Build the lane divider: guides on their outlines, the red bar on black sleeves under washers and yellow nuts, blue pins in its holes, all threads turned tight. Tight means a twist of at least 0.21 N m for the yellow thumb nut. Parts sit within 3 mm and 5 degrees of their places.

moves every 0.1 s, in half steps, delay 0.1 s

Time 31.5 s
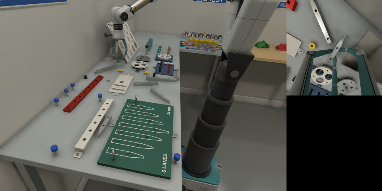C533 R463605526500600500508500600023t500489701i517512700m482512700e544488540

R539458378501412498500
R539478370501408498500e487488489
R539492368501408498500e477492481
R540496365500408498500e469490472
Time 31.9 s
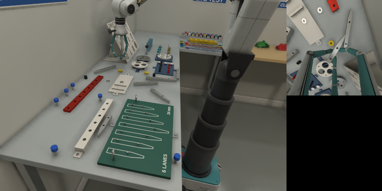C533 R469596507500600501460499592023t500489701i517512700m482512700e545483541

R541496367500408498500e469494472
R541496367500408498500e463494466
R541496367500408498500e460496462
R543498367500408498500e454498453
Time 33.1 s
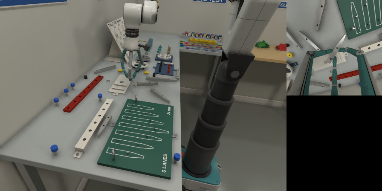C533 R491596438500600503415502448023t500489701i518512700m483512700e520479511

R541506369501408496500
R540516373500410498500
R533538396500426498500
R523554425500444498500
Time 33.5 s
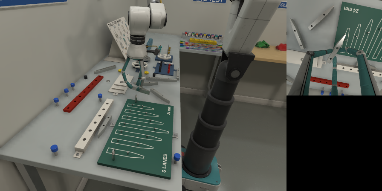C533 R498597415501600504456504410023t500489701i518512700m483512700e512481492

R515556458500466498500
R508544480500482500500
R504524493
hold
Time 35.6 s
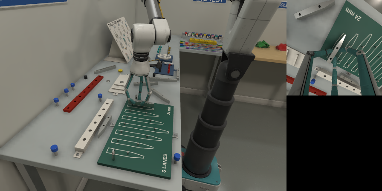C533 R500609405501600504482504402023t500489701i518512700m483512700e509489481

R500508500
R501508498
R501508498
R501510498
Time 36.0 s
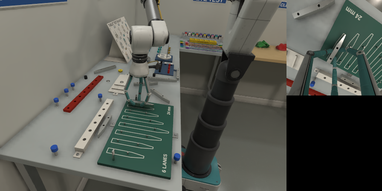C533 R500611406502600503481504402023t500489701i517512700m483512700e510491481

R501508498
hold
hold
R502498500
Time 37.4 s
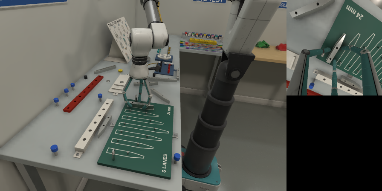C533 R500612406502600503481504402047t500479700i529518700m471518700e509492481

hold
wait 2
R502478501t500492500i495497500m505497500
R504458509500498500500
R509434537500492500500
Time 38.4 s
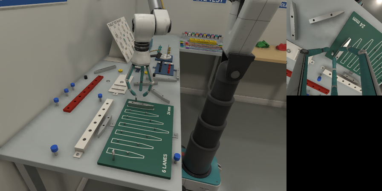C533 R502601417502600503488503401038t500474700i522513699m478513700e513482493

R528494647498472500500
R528500645498472500500e588510646
R529506641498472500500e602540647
R524524622498476500500e600560629
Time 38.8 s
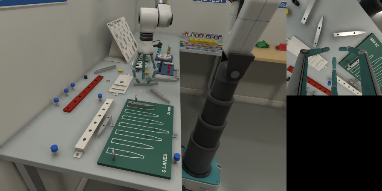C533 R506599443501600501505501400038t500475700i522513699m478513700e525479518

R520540596500480502500e584572595
R514546558
R506540527502494500500
R502524508
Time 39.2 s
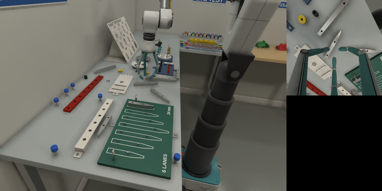C533 R510605461500600500518500402038t500475700i522513699m478513700e540490537

hold
hold
R501500498500500502500
hold
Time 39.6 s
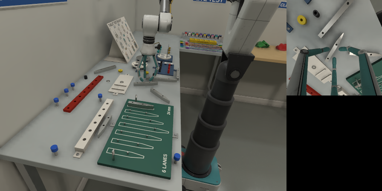C533 R510608463500600500519500402038t500475700i522513699m478513700e540492537

R501498498
hold
hold
R500506498
R499516496
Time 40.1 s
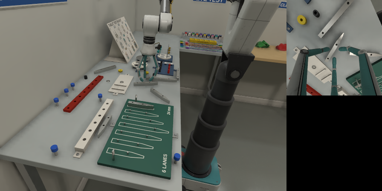C533 R510608463500600500519500402038t500475700i522513699m478513700e540492537

R499528496e507538504
R501534496e512550507
R503530497e514546509
R502522500
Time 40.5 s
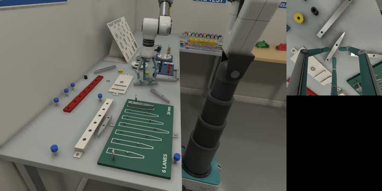C533 R510612462500600500519500402038t500475700i522513699m478513700e541497537

hold
R501504498
hold
hold
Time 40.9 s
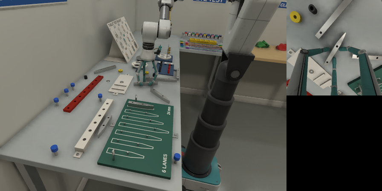C533 R510615463500600500519500402038t500475700i522513699m478513700e541501537

hold
Rt500509501i495497500m505497499
hold
Rt500510501m504497500
Rt500512499
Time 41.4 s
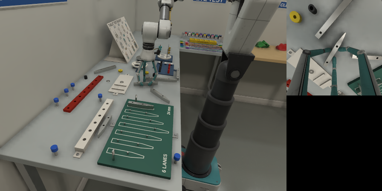C533 R510616463500600500519500402028t500482700i518510699m481511699e541501537

Rt500512498
Rt500514497
Rt500515496i500496500m501496499
Rt500517495i500493500m502493499
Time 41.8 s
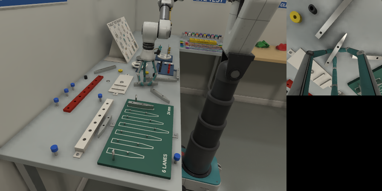C533 R510615463500600500519500402024t500488701i517513700m482513700e541501537

Rt500518494i500490500m502490499
Rt500520492i499486499m502486498
Ri499483497m502483497
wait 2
R501478496t500506498i500497499m501497499
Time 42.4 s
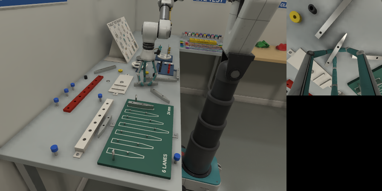C533 R510615462500600500519500402023t500489701i518512700m482512700e541501537

R500456490t500511496i499496498m501495499
R496424466500504500500t500515494i499494498m501493498
R496404437502510500500t500520492i498491498m501490498
R491416399502516500500t500520492i498488498m502487498e439466442
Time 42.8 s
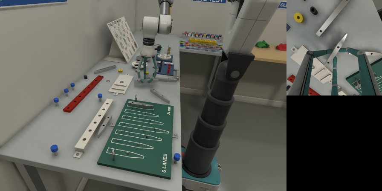C533 R509607460500600500517500402024t500489701i518513699m482513700e541498537

R488444371502520500500i498485498m503484497e418480412
R488474353502522500500
R486488345502522500500
R486494343502524500500
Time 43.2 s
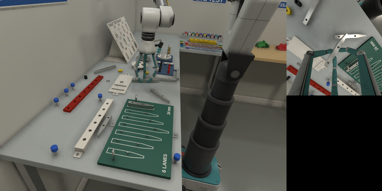C533 R507599438500600502506502400023t500489700i517512700m482512700e527494523

R486496343502524500500
R486500345502524501500e442524359
R490506350502522501500e454522365
R490522371500520502500e469532378
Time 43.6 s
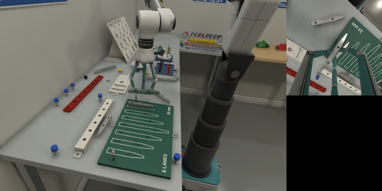C533 R504599411501600504491504400023t500489700i517512700m482512700e514499498

R493540399500516502500e483542401
R496546437e494538438
R499540467
R502524489498502500500
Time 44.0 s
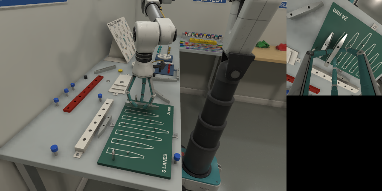C533 R503606394501600505482505402023t500489700i517512700m482512700e510505479

hold
R502500500
hold
hold
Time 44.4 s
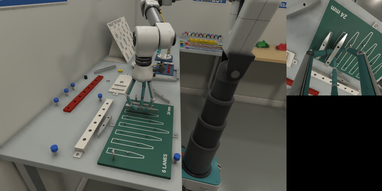C533 R503608393501600504482504402023t500489700i517512700m482512700e510507478

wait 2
R501498498500498500500
R504502499500496502500
R504506501
R504510501
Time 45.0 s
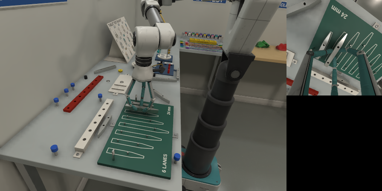C533 R503609394500600504483504402023t500489700i517512700m482512700e510507478

R502510500
R501510498
R501508498
R501510498
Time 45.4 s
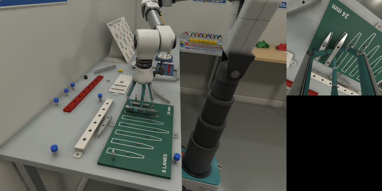C533 R503611394500600504483504401023t500489700i517512700m482512700e511508478

hold
R501504498
hold
R501498498
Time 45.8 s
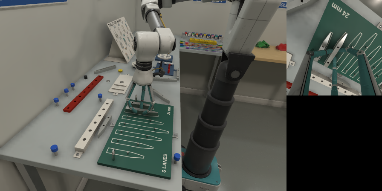C533 R503612394500600504483504401023t500489700i517512700m482512700e511509477

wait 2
Rt500491499i512507500m488507500
Rt500493498i511506500m489506500
Rt500494497i511507499m489507499
R501500498t500494500i507504500m493504500
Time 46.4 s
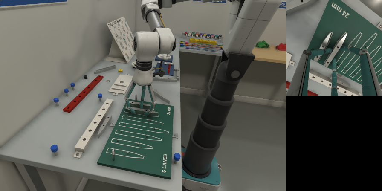C533 R503612394500600504483504401041t500482699i527517700m473517700e511509477

R501500498t500498501i502500500m498501500
Rt500501502i500498501m501499501
Rm502498500
Rt500502500
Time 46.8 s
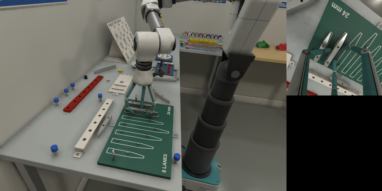C533 R503613394500600504483504401046t500481700i530518700m470518700e511509477

Ri499499500
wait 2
R500480502t500493500i495497499m504498500
R494458512500506500500
R479440540500522500500i495497500m504497500
R464438574500540500500t500498500i497498500m504497500
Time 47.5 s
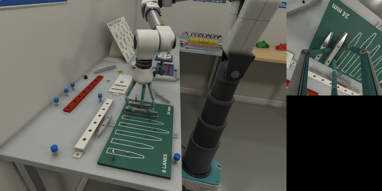C533 R503610395500600504482504402043t500476699i525515699m473516699e511508479

R447452607500556502500t500501500i499499500m501499500e519464600
R439474623500568502500t500505499i494497499m506497499e530478610
R434488631499574502500t500499500i499499500m502499500e535484607
R435496632499574502500t500498500e540494601
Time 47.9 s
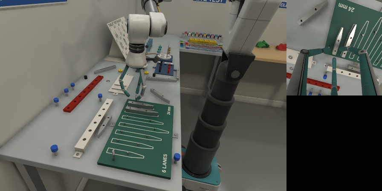C533 R494601411500600503454503411037t500477699i522513699m477513699e513502494

R433498633500574502500
R433498633500574502500
R433498633500576502500
R435498632500576502500
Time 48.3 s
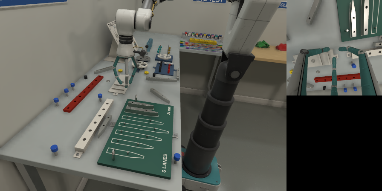C533 R482601435500600502419502441037t500475699i522512699m479512699e521501512

R433498633500576502500e541494560
R435498632500574502500
R433498633500574502500
R432496631500574502500
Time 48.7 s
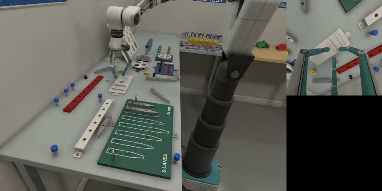C533 R470601458501600501401501483037t500475699i522512699m479512699e528501523

R433496633499576502500
R435496632499576502500e517502521
R435500632500574502500e508502508
R436500628500572502500e502506500
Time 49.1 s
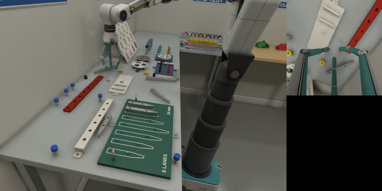C533 R458601482501600500404501529037t500475699i522512699m479512699e532502528

R443512614500564502500e496516491
R453524595500552502500e488522482
R469532563502534501500
R483532533502518501500
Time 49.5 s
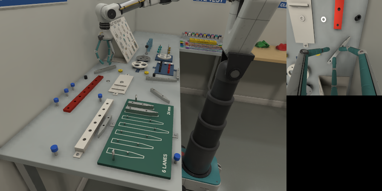C533 R447603503500600499424501564037t500475699i522512699m479512699e532503527

R494522510
hold
hold
R503498497500500500500
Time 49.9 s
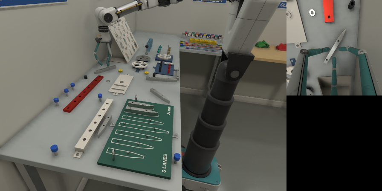C533 R444608508500600500429500570037t500475699i522512699m479512699e530506525

hold
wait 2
R501506496
R501516496
R501528494499500502500
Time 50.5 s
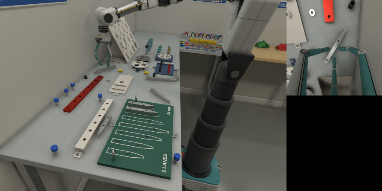C533 R444608508500600500429500570037t500475699i522512699m479512699e530506525

R501532496
R501528498
R501520498
hold
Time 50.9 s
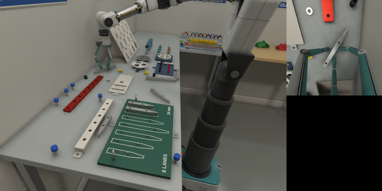C533 R444614507499600499429500571037t500475699i522512699m479512699e530510524

hold
R503498497
hold
hold
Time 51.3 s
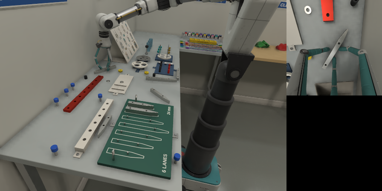C533 R444616507499600499429500570037t500475699i522512699m479512699e530511523

Rt500510500i496498500m504498500
Rt500508502
Rt500509501
Rt500511500i498499500
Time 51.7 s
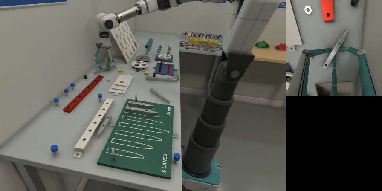C533 R444616507499600499429500570028t500482700i519511699m481511699e530511524

Rt500513498m501499500
Rt500513498i498498500
Rt500515496i497495500m502495500
Rt500517495i497491500m502492500
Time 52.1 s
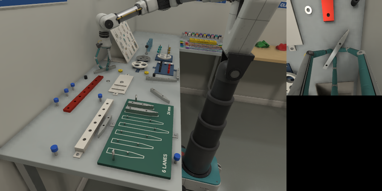C533 R444616507499600499429500570024t500489701i518513700m482513700e530511524

Rt500520493i496488499m503488499
Rt500520492i496484497m503485498
Ri495482495m504482496
hold
R501498498
R501494498
R503478495
R506458488500496500500
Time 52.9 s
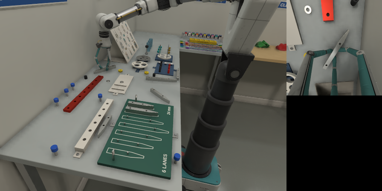C533 R444616507499600499429500570023t500488701i517512700m482511700e530511524

R513428466502488500500e504460516
R523410439502476500500
R535422405502462500500
R546448382502452500500
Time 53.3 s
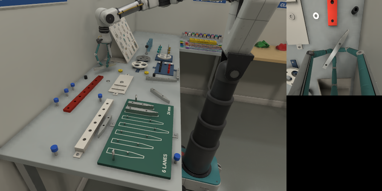C533 R446606503499600500425500566023t500488701i517511700m482511700e531505526

R553476366502444500500e489488490
R552488362502442500500e483492481
R552494361500442498500e477496472
R553496360500442498500e474502467
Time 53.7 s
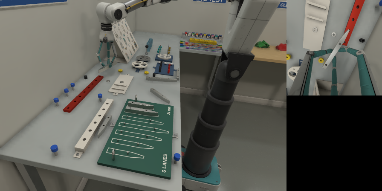C533 R454600481499600501408499539023t500488701i517511700m482511700e530501526

R553496360500442498500e470504460
R553496360501442498500e466506451
R553496360501442498500e462500443
R553496360500442498500
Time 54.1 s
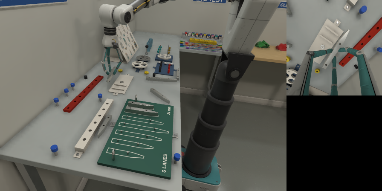C533 R463600457500600501400500504023t500488701i517511700m482511700e525501519

R554496362500442498500
R552496362500442498500
R552496362500442500500e462506418
R552496361500444500500e463502410
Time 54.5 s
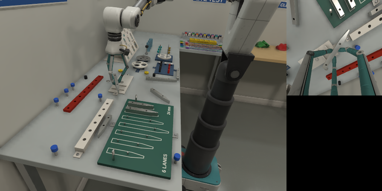C533 R472600433500600502405501469023t500488701i517511700m482511700e518502507

R553496360502444500500e465502401
R553496360501442498500e470506398
R554496362501442498500e475508395
R552496362500442498500e478502390
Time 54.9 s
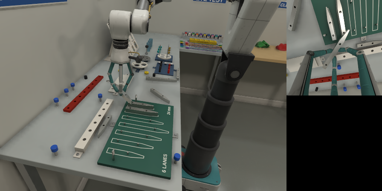C533 R481600409500600503422502438023t500488701i517511700m482511700e512503489

R554496362500442498500
R552496362500442498500
R554498362500442498500
R551502367500446500500
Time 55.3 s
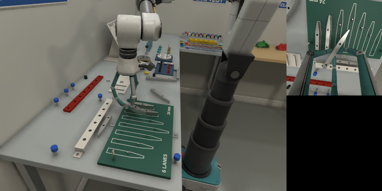C533 R491600385501600503449503414023t500488701i517511700m482511700e509504469

R544516383500454500500
R537530405500464500500
R525538439500476500500
R513536468500486500500e511520460
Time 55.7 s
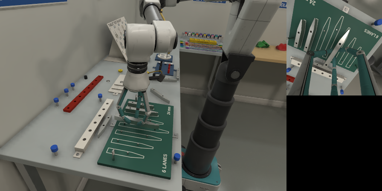C533 R499603364501600504476504403023t500488701i517511700m482511700e511507449

R506522490e505510486
Re501502496
hold
hold
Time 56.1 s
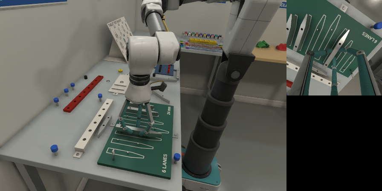C533 R500609360501600504482504402023t500488701i517511700m482511700e512510444

hold
R502496500
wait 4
R503496503
hold
hold
